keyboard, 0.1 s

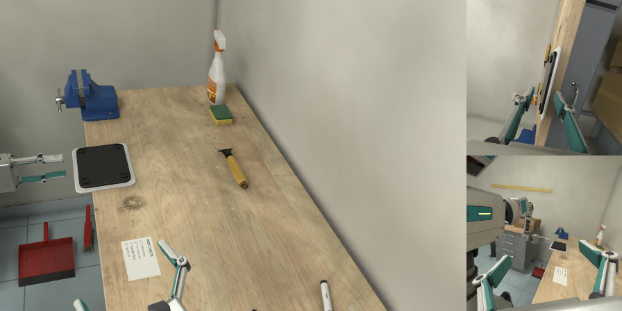R -126 604 486, -56 7 82, 76 -34 55, 144. L -439 855 1060, 95 0 32, 0 100 -1, 48. Camera 1753, 5 58 81, 100 -9 0

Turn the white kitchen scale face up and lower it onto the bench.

-
